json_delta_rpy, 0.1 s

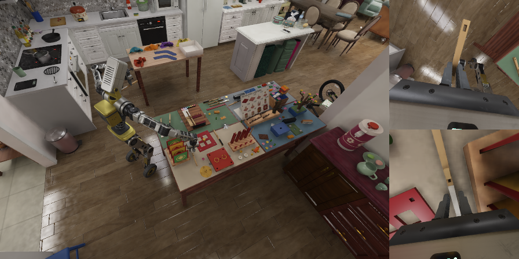R 260 -660 17, -9 6 -99, -84 54 10, 22. L 350 271 283, 0 0 -100, 0 -100 0, 11. Base. Camera -360 -1149 1407, 48 36 -80, 63 -78 3

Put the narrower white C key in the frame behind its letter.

{"right": {"grip": 0.00}, "left": {"grip": 0.00}}
